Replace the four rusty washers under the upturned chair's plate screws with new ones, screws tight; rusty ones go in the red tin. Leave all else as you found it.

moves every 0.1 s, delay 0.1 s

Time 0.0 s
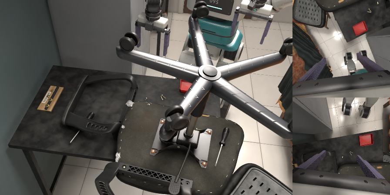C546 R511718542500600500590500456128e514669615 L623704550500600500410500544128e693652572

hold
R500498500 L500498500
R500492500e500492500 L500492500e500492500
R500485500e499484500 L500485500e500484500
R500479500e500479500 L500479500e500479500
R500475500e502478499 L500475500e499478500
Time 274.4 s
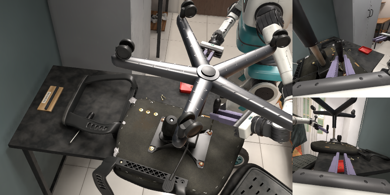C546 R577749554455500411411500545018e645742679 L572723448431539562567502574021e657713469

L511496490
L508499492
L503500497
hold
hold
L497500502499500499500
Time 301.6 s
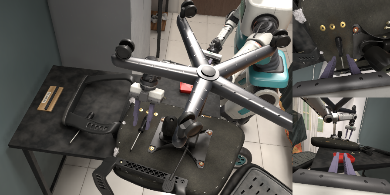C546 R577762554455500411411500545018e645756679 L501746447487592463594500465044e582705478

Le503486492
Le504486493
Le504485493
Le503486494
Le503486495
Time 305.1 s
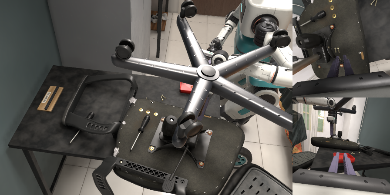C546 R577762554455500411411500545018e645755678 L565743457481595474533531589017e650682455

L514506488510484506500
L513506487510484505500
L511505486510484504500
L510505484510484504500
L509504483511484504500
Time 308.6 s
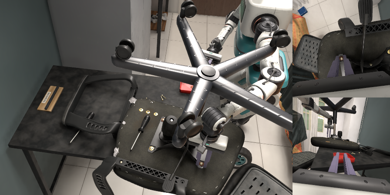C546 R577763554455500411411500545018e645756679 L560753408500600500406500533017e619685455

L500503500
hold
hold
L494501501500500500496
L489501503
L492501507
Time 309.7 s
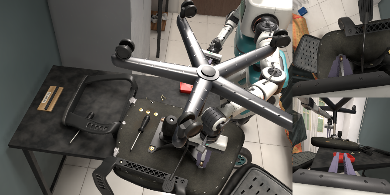C546 R577763554455500411411500545018e645756679 L560753408499600500406499534014e618685455

L496501497
L491501511
L492501518
L496501517
L504501504
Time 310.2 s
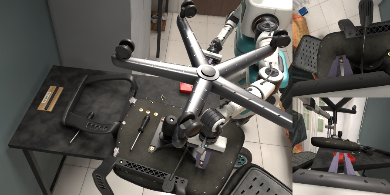C546 R577762554455500411411500545018e645756678 L560753408501600499405501532014e620685455

L509501491
L508501483
L504501484
L496501497
L491501511
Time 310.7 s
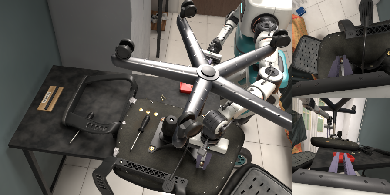C546 R577763554455500411411500545018e645756679 L560753405499600501406498533013e616685456

L492501518
L496501516
L504501504
L509501490
L508501483
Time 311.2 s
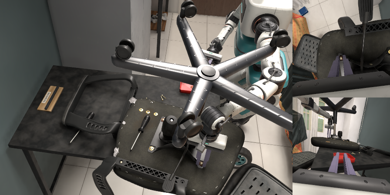C546 R577763554455500411411500545018e645756679 L561753409500600500406500533013e620684455

L504501484
L496501497
L491501510
L492501518
L496501517
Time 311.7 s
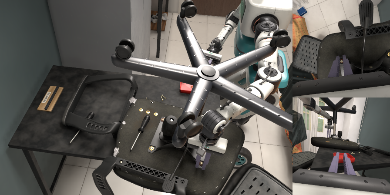C546 R577762554455500411411500545018e645756678 L560753407500600499405501532014e618685455

L504501504
L509501490
L507501483
L504501484
L496501497
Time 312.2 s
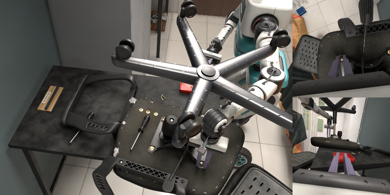C546 R577763554455500411411500545018e645756679 L560753406499600501406498533014e617685456

L491501510
L492501517
L496501517
L504501505
L509501490
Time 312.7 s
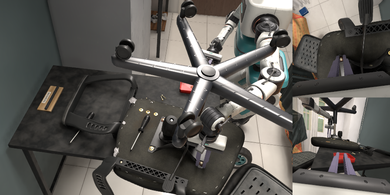C546 R577762554455500411411500545018e645756678 L560753409501600499405501532014e620684455

L507501483
L504501484
L496501497
L491501510
L492501517
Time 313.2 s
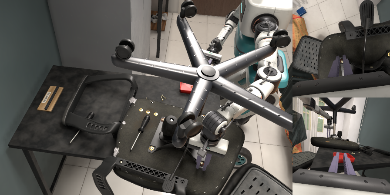C546 R577763554455500411411500545018e645756678 L559753406499600500405499532013e616685456

L496501517
L504501505
L509501492
L504501492
L499501498
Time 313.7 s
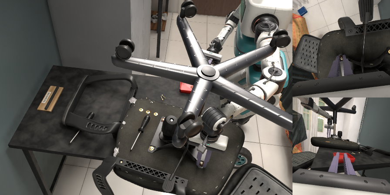C546 R577763554455500411411500545018e645756679 L561753408499600500406499533014e619684455

L498501500
hold
L499501500
hold
L498501500
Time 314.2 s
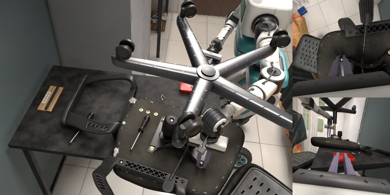C546 R577763554455500411411500545018e645756679 L560753408500600500405500533013e619684455

L493500501
L489500504
L491500508
L495500511
L503500503
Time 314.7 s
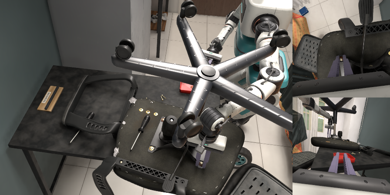C546 R577763553455500411411500545018e645756678 L560753409501600499405501532014e619684455

L509500490
L508500482
L503501484
L497501497
L491500512
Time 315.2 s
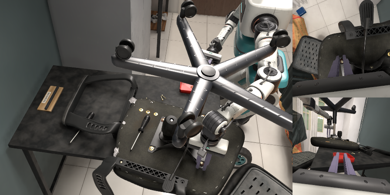C546 R577763554455500411411500545018e645756679 L560753405499600500405499533013e616685456

L492500519
L496500516
L504500503
L509500489
L507500483
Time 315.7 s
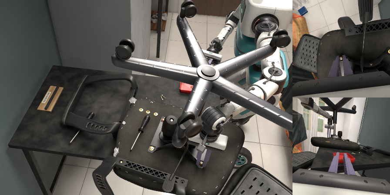C546 R577763554455500411411500545018e645756679 L561753408499600500406499533014e620684455

L504500484
L496501497
L491501511
L492500518
L497500517
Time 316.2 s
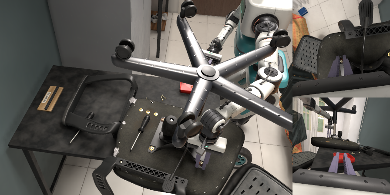C546 R577763554455500411411500545018e645756678 L560753407500600499405501532014e616685456

L504500504
L509500490
L507500482
L504500483
L496501497
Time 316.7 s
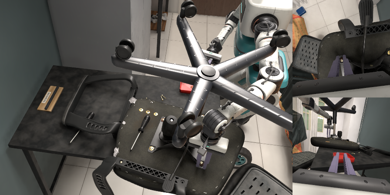C546 R577763554455500411411500545018e645756679 L560753406498600501406498533014e616685456

L491501511
L492500518
L497500517
L504500504
L509500490
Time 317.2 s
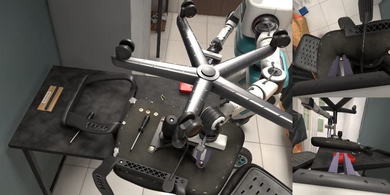C546 R577763554455500411411500545018e645756678 L560753409500600499405500533013e620684455

L507500482
L504500483
L496501497
L491501512
L492500518
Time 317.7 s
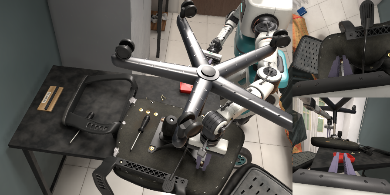C546 R577763554455500411411500545018e645756678 L559753407500600500405500532014e617685456

L496500516
L504500504
L509500490
L507500482
L504500484
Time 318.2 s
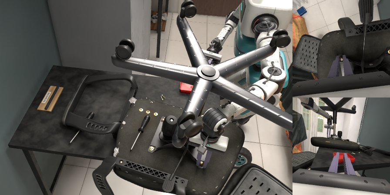C546 R577763554455500411411500545018e645756679 L560753407499600501406498534014e618684455

L497501497
L491501511
L492500518
L496500516
L504500504
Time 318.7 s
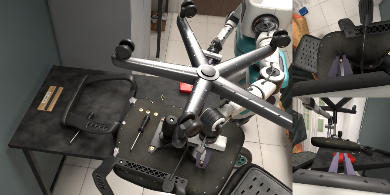C546 R577763553455500411411500545018e645756678 L560753409501600499405501532014e619684455

R499500501 L509500491
L504500492
R500500499 L499500498
R501500499 L498500500
hold
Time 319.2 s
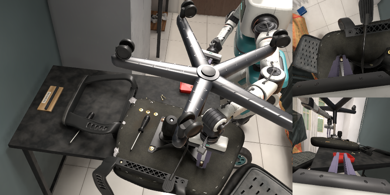C546 R577763554455500411411500545018e645756678 L560753408500600500405500533013e619684455

hold
hold
L500498501500500500504
L500497501
hold
L500499500
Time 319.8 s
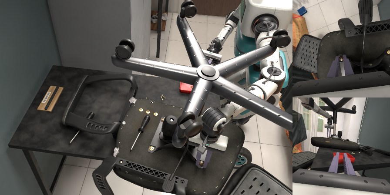C546 R577763554455500411411500545018e645756679 L560752408500600500405500533017e619684455

hold
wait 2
L500500501500500500496
hold
L497500501
L492500504
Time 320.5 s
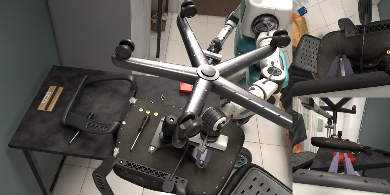C546 R577763554455500411411500545018e645756679 L560752408500600500405500532013e619684455

L491500509
L494500516
L501500513
R499500501 L507500499
L508500485
